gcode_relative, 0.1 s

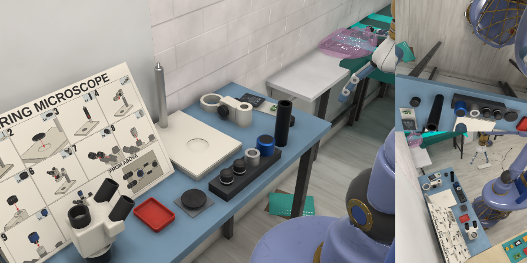R 247 -231 240, 0 0 -100, 0 100 0, 142, tips 0 -82 147, 71 41 147, -71 41 147. Base. Camera -150 429 678, 71 -39 -59, -50 -86 -2

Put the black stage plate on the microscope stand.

M100 (base) 2.0 -1.3 0.0
